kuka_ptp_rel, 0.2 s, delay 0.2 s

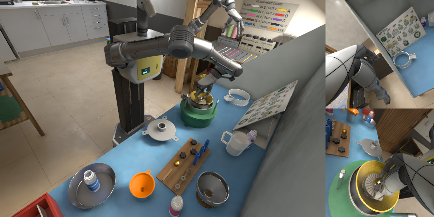R joints 117 13 -114 69 -46 100 0, 512 57 932, 0 0 -100, -50 -87 0, 9, tips 17 33 123, 19 69 124, 7 48 68, -12 47 60. L joints -28 93 76 115 102 -98 25, 386 555 1196, 0 0 -100, -100 0 0, 104, tips 9 10 133, 25 -112 135, 7 -113 135, -11 -113 131. Torso joints 612. Base. Camera 812 -668 1464, -48 59 -65, 74 67 7

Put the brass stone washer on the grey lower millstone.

R: PTP_REL {A1 -0.02, A2 0.03, A3 0.00, A4 0.07, A5 -0.02, A6 -0.05, A7 0.03}
R: GRIP(10.9)
R: SET_thumb({thumb_x 0.0, thumb_y -1.0, thumb_z 0.5})
R: SET_index({index_x -0.2, index_y 2.5, index_z 0.3})
